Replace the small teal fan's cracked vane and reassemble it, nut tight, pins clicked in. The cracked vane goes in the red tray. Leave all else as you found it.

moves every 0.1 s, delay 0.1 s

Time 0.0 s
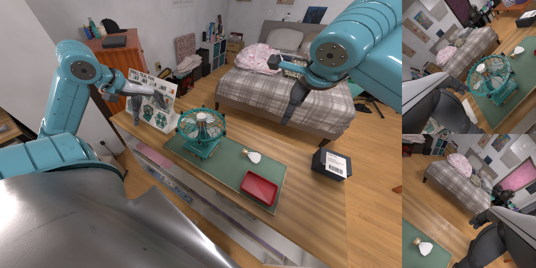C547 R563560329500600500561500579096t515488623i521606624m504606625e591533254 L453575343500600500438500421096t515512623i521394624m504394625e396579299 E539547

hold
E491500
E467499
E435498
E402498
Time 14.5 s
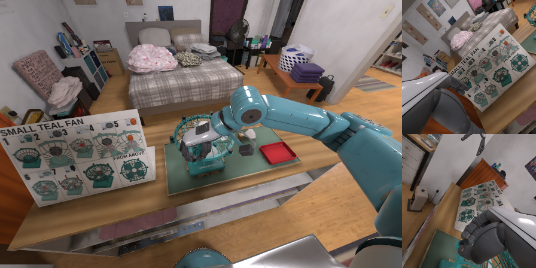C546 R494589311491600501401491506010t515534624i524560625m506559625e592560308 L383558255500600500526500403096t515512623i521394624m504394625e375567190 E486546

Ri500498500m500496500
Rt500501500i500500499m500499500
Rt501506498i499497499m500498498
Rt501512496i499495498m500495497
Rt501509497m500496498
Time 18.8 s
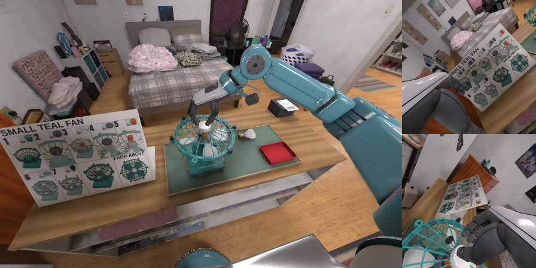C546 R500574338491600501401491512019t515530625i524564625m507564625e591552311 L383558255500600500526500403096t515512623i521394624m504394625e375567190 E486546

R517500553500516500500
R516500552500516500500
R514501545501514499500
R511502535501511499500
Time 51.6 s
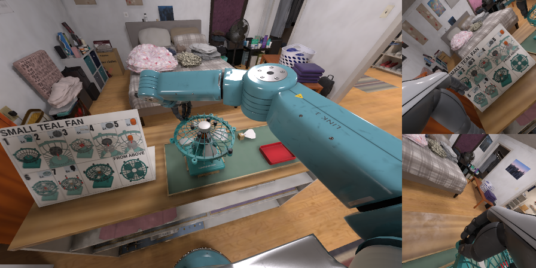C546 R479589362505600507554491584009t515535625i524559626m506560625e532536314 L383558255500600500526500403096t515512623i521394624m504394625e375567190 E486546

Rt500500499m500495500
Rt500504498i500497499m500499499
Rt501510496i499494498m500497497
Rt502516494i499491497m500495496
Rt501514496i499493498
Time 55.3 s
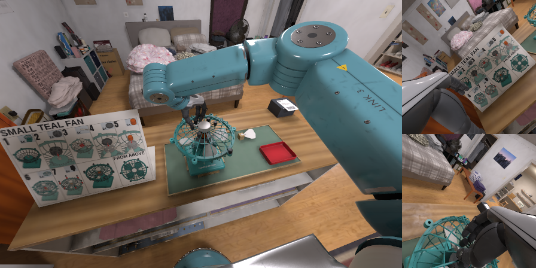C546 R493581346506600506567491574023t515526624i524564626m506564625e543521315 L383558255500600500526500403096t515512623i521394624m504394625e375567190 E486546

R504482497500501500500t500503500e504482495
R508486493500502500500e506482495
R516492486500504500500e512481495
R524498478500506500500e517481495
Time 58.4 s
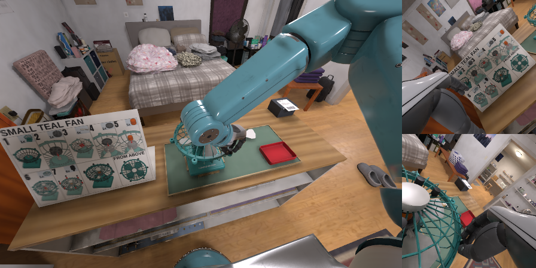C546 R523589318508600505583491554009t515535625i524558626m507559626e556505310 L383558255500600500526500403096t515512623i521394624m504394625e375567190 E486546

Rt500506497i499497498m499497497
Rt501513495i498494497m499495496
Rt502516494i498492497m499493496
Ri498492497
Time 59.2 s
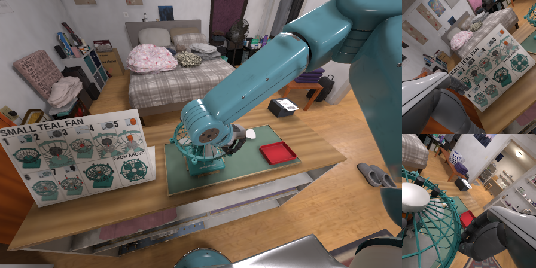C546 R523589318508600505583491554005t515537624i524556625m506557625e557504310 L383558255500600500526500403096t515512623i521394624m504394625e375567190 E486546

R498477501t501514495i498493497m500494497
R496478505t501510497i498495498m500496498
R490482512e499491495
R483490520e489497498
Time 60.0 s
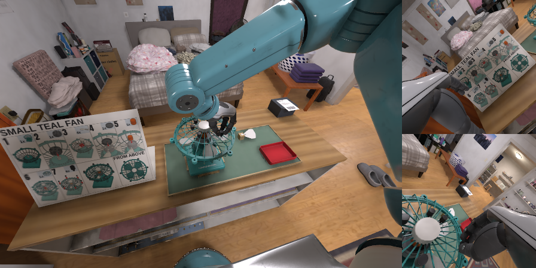C546 R513577329508600504584491554005t515537624i524556625m506557625e553501308 L383558255500600500526500403096t515512623i521394624m504394625e375567190 E486546

R494507508t502514495i498492497
R498511503m500493497
R500510501
hold
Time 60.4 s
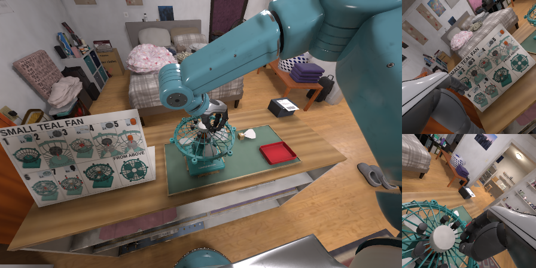C546 R509580334508600505583491554004t515537624i524556625m506558625e549504309 L383558255500600500526500403096t515512623i521394624m504394625e375567190 E486546

R500501499
hold
hold
Rt501511497i499494498m500495498
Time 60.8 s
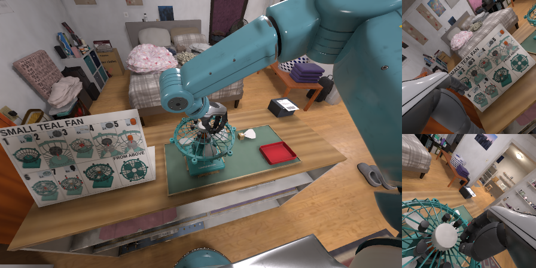C546 R509581334508600505583491554004t515537624i524556625m506557625e549504310 L383558255500600500526500403096t515512623i521394624m504394625e375567190 E486546

Rt500504499i500498499m500498499
Rt500499500i500501500m500501500
Rt500499500i500502500
Rt500498500i499502500m500502500
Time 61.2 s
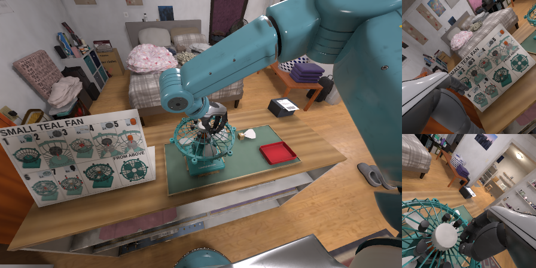C546 R509581334508600505583491554006t515536624i524557625m506558625e549504310 L383558255500600500526500403096t515512623i521394624m504394625e375567190 E486546

Rt500498500i499502500m500502500
Rt500494500i500507500m500506500
Rt501487500i500513500m500513500
Rt501479500i500516500m500516500
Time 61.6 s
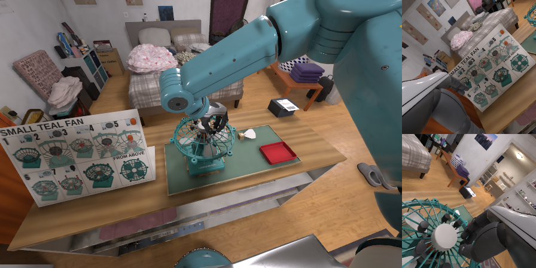C546 R509581334508600505583491554012t515534624i523560626m506561625e549504310 L383558255500600500526500403096t515512623i521394624m504394625e375567190 E486546

Rt501476499i500517500m500517500
Rt500482500i500514500m500513500
Rt500483500
Rt500495501
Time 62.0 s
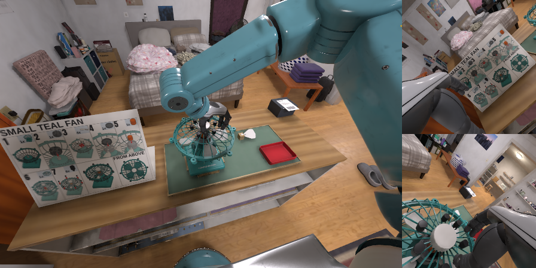C546 R509581334508600505583491554053t515513624i524580626m506581625e549504310 L383558255500600500526500403096t515512623i521394624m504394625e375567190 E486546

R499501500
R499499500t501495500
R499492500t501495500
R499484500t501494500
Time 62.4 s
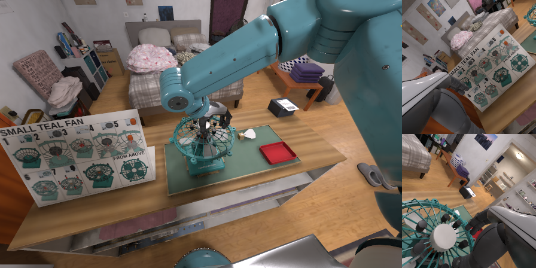C546 R510580334508600505583491554059t515510624i524584626m506584625e549504310 L383558255500600500526500403096t515512623i521394624m504394625e375567190 E486546

R499482501500497501500t500499500
R498487502499492500500t500502500
R497493503499484500500t500503500e509492496
R495498505498476501500e514493497
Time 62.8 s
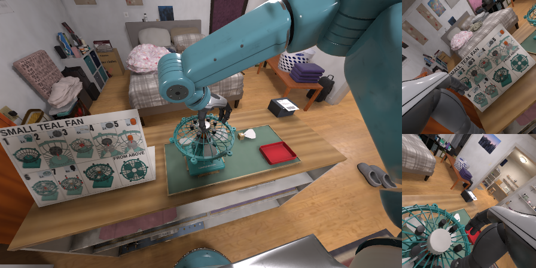C546 R509574334507600505579492561061t515508624i524584626m506584625e551501308 L383558255500600500526500403096t515512623i521394624m504394625e375567190 E486546

R493500506498468501500
R492500508497463502500
R491500508497460502500
R491500508497459502500e536504499
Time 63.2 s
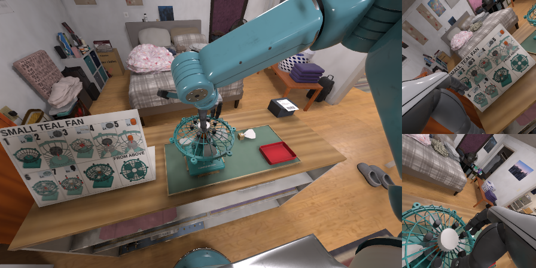C546 R505574337503600503541495591060t515509624i524584626m506584625e559500308 L383559255500600500526500403096t515512623i521394624m504394625e375567190 E486546

R492500508497461501500e534507499
R493500507498465501500e531509499
R494501506498473502500e524510500
R496503504498480501500e517508500
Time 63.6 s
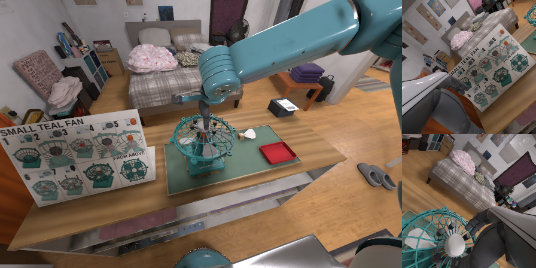C546 R502574340501600501489499599060t515509624i524584626m506584625e573503308 L383558255500600500526500403096t515512623i521394624m504394625e375567190 E486546

R498509503499489501500
R499516501500495501500
R500517500
R500514500500500500500
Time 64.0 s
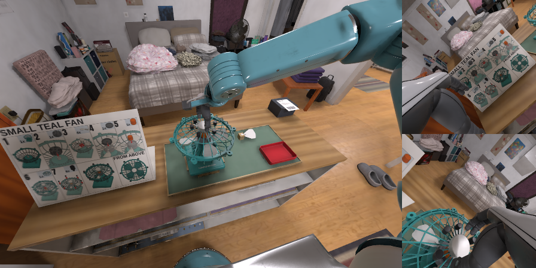C546 R501578341500600500474500597060t515509624i524584626m506584625e577506309 L383558255500600500526500403096t515512623i521394624m504394625e375567190 E486546

R500509500
hold
hold
Rt500503500i500498500m500497500
Rt500508500i500492500m500492500
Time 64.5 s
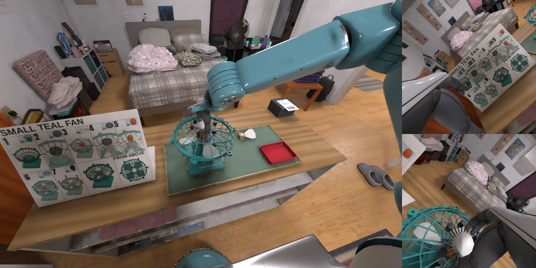C546 R501581341500600500474500597060t515509624i524584626m506584625e577508310 L383558255500600500526500403096t515512623i521394624m504394625e375567190 E486546

R499501500t500512500i500489500m500488500
Rt500511500i500488500m500488500
Rt500511500i500487500m500488500
Rt500503499i500498499m500500499
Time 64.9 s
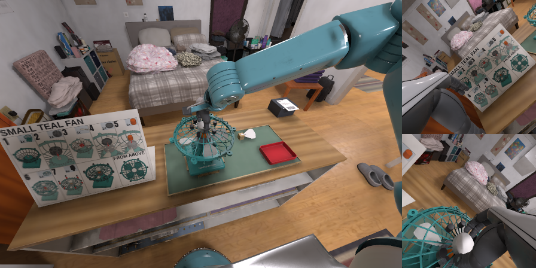C546 R501581341500600500474500597042t515517625i524575626m506573625e576508310 L383558255500600500526500403096t515512623i521394624m504394625e375567190 E486546

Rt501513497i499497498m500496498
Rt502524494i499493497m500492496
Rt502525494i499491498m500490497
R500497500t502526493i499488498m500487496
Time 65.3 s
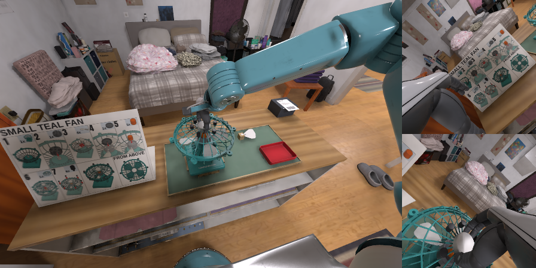C546 R501581341500600500474500597038t515520624i524572625m506573625e576508310 L383558255500600500526500403096t515512623i521394624m504394625e375567190 E486546

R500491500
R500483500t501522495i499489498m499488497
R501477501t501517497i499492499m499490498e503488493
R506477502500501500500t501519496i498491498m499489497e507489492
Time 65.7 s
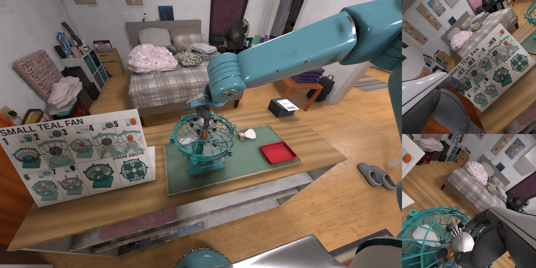C546 R501576340500600500474500597037t515520624i524572625m506573625e577507309 L383558255500600500526500403096t515512623i521394624m504394625e375567190 E486546

R512481503t502522495i498490498m500488497e511493492
R522490505500503500500t502524494i498490498m500486496e520497491
R533496507500504500500t502525493m500486495
R546499510500506500500
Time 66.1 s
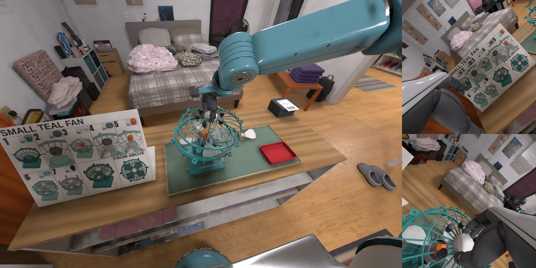C546 R508570342500600500477500597036t516520624i524571625m506573625e582504305 L383558255500600500526500403096t515512623i521394624m504394625e375567190 E486546

R556499513500507500500t501525493
R561500514499507499500
R561500514499507500500
R562500514500508500500
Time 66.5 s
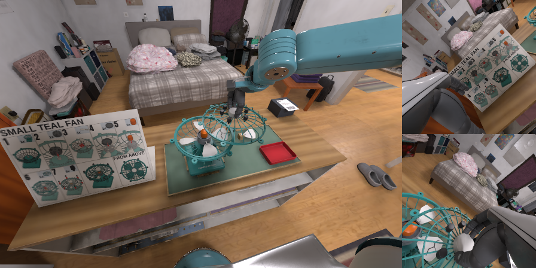C546 R531570348500600500487500599036t516521624i524571625m506573625e600510299 L383558255500600500526500403096t515512623i521394624m504394625e375567190 E486546

R563500514500508499500
R562500514500508499500
R561501514500508499500e527531477
R560505513500507500500e523530477
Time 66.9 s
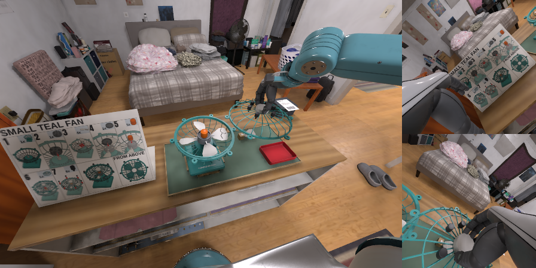C546 R557570354500600500498500600036t516521624i524571625m506573625e616520288 L383558255500600500526500403096t515512623i521394624m504394625e375567190 E486546

R560510513500507500500e519524477
R557517513500506499500e514519480
R555524513500506499500e511517483
R553529513500505500500
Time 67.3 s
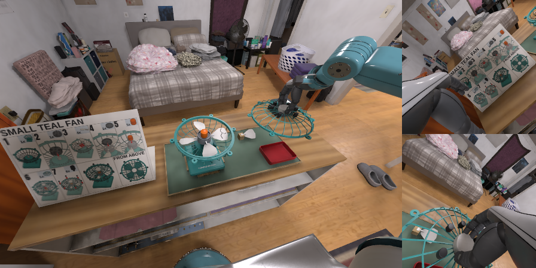C546 R582576360500600499507501600036t516521624i524571625m506573625e625531279 L383558255500600500526500403096t515512623i521394624m504394625e375567190 E486546

R553532512501505500500
R553533512501505499500
R553533512501505499500
R553533512500505500500t500524493
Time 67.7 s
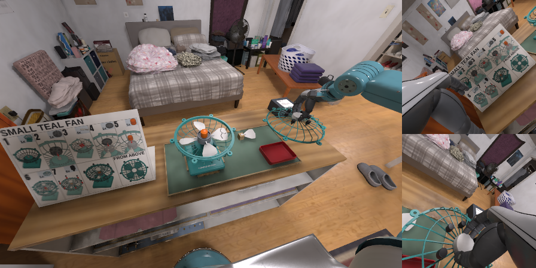C546 R605589366500600500515500599036t516521624i524571625m506573625e628537274 L383558255500600500526500403096t515512623i521394624m504394625e375567190 E486546

R552533512500505500500
R551532513501505500500
R550531512501505499500
R544527511501504499500e491506517
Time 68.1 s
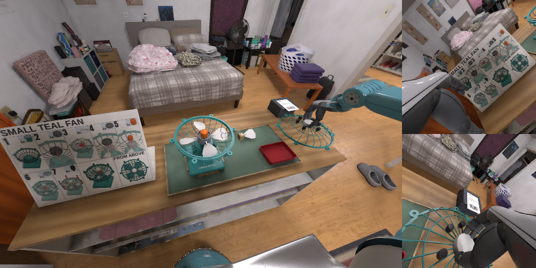C546 R627603371500600499522501598036t515521624i524571625m506573625e627539276 L383558255500600500526500403096t515512623i521394624m504394625e375567190 E486546

R534525509501503500500
R521526506500502500500
R511527504
R504528502501501500500
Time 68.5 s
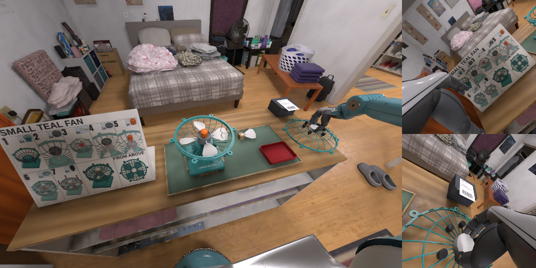C546 R640614374500600499525501597036t515521624i524571625m506573625e623541283 L383558254500600500526500403096t515512623i521394624m504394625e375567190 E486546

R501526501501501500500
R500520500
R499513500
R500506500
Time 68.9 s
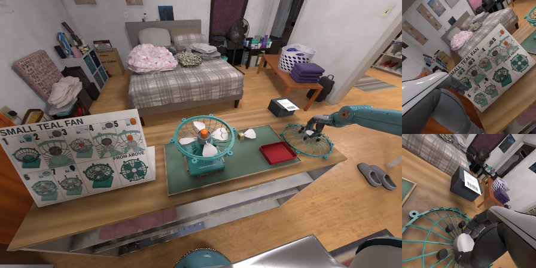C546 R640624374500600500526500596036t515520624i524570625m506573625e620545287 L383558254500600500526500403096t515512623i521394624m504394625e375567190 E486546

hold
hold
R500501501500500500500
hold
R500501500
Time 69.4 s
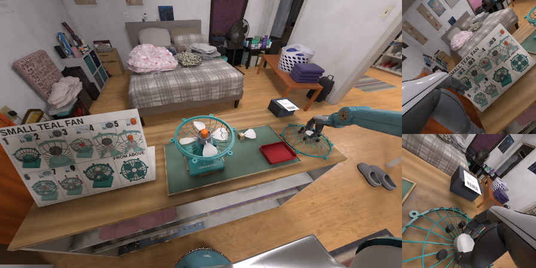C546 R640624374500600501526499596036t515520624i523570625m506572625e620545287 L383558255500600500526500403096t515512623i521394624m504394625e375567190 E486546

hold
R500500500500500500500
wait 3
Rt501524494i499491498
Rt500512498i500496499m500494498
Rt500499500i500501500m500500501
Rm500501500
Rt500499500i499502500m500501500
Rt500499500i500502500m500502499
Rt500497500i500503500m500503500
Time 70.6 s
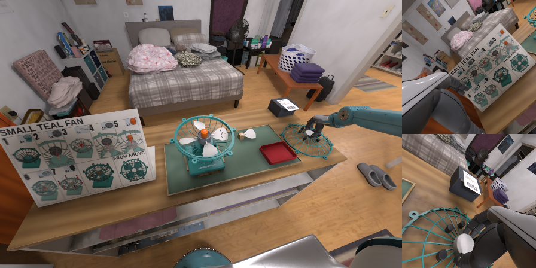C546 R640624374500600501527499596041t515517624i523573625m506575625e620545287 L383558254500600500526500403096t515512623i521394624m504394625e375567190 E486546

Rt500496500i500503500m500504500
Rt500497500i500503500m500502500
Rt500499500i500503500
Rt500501500
R500496500499500500500m501500500
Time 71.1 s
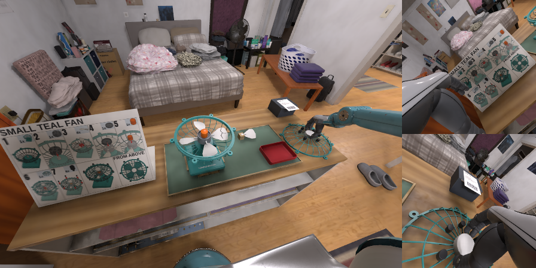C546 R640624374500600501527499596048t515514624i524577625m506578625e620545287 L383558254500600500526500403096t515512623i521394624m504394625e375567190 E486546

R499489499
R498481498
R498475498
R491476497499503500500
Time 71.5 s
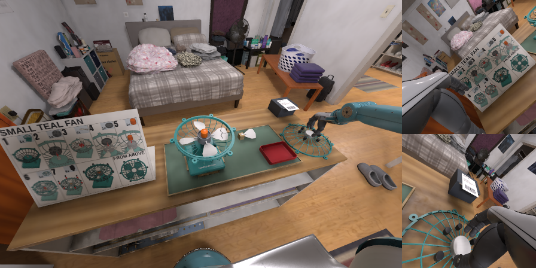C546 R640618374500600500527500596047t515515624i524577625m507578625e621543285 L383558254500600500526500403096t515512623i521394624m504394625e375567190 E486546

R481481495499506500500
R468484493499510500500
R455482490500514500500
R446479488500517500500
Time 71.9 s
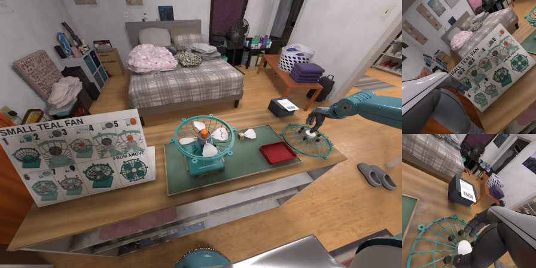C546 R630610371500600499537501593047t515515624i524577625m507578625e624540280 L383558254500600500526500403096t515512623i521394624m504394625e375567190 E486546

R442477487500519500500
R439477487500520500500
R437477487500520500500e488486522
R437477486499520500500e480481531
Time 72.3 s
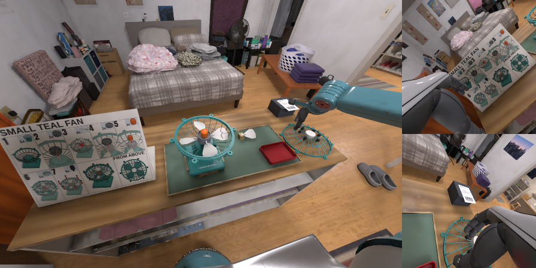C546 R605600366500600501561499579047t515515624i524577625m507578625e624538280 L383558254500600500526500403096t515512623i521394624m504394625e375567190 E486546

R438476486499520500500
R437478486498520500500
R437478486498520500500
R436478485498520500500
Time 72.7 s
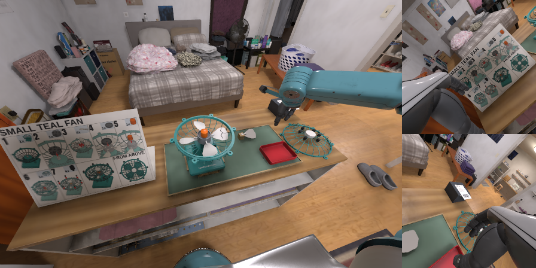C546 R579590359500600501581499559047t515515624i524577625m507578625e614531293 L383558254500600500526500403096t515512623i521394624m504394625e375567190 E486546

R436479485499519501500e451480536
R435482485499519501500e442471531 Le500501500
R435485485498520500500e433465526
R434490485498521500500e430468519
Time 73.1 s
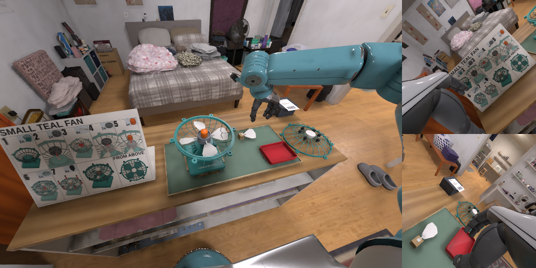C546 R553582353500600501594500534047t515515624i524577625m507578625e594522308 L383558254500600500526500403096t515512623i521394624m504394625e375567190 E486546

R434494485499521500500e428476513
R434498485500521500500e427484507
R434499485500521500500e427490501
R438500486500519501500e434499498
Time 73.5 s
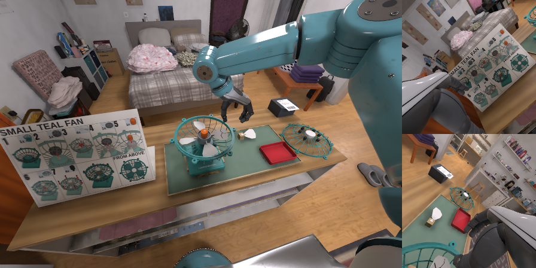C546 R525580346501600500600499504047t515515624i524577625m507578625e564511313 L383558254500600500526500403096t515512623i521394624m504394625e375567190 E486546

R446500487500517501500e445506496
R459502490500513501500e459511497
R471504493500509501500
R483511496499505500500
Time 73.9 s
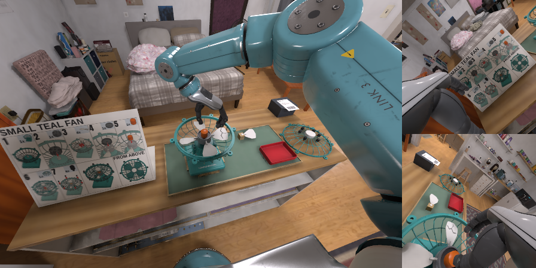C546 R505580341500600500598500481047t515515624i524577625m507578625e540513312 L383558254500600500526500403096t515512623i521394624m504394625e375567190 E486546

R492519498500502500500
R497522500
R499519500
R500513500
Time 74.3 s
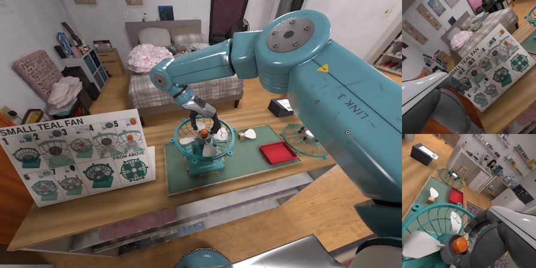C546 R501587340500600500597500477047t515515624i524577625m507578625e535518312 L383558254500600500526500403096t515512623i521394624m504394625e375567190 E486546

hold
hold
hold
Rt500503500i500497500m500497500
R500500501t500505500i500495500m500496500
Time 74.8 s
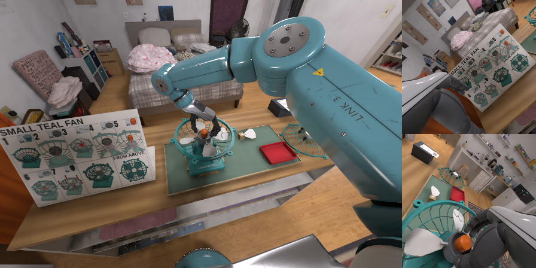C546 R501590340500600500597500478047t515515624i524577625m507578625e534520313 L383558254500600500526500403096t515512623i521394624m504394625e375567190 E486546

Rm500496500
Rt500504500i500495500m500496500
Rt500504500i500495500m500496500
Ri500495500m500496500
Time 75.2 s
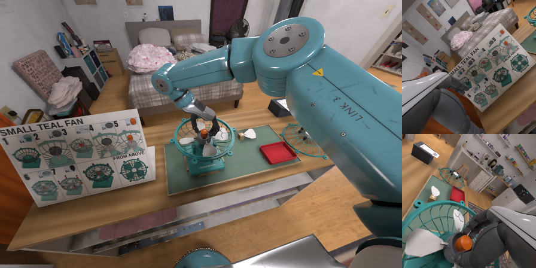C546 R501590341500600500597500478037t515520624i524571625m507572625e534520313 L383558254500600500526500403096t515512623i521394624m504394625e375567190 E486546

Rt500504500i500495500m500496500
Rt500504500i500495500m500496500
Rt500504500i500495500m500496500
Rt500504500i500501500m500496500
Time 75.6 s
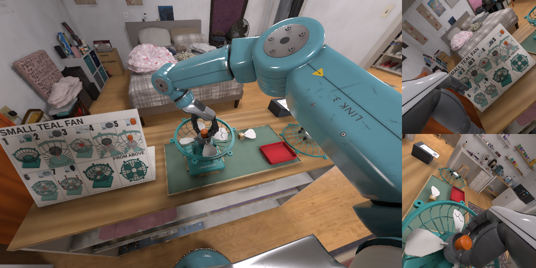C546 R501590341500600500597500478027t515525624i524566626m507568625e534520313 L383558254500600500526500403096t515512623i521394624m504394625e375567190 E486546

Rt500504500i500501499m500496500
Rt500504500i500501500m500501500
Rt500505499i500496499m500497499
Rt501517495i499490498m499491497
Rt503527490i498484495m499485494
hold
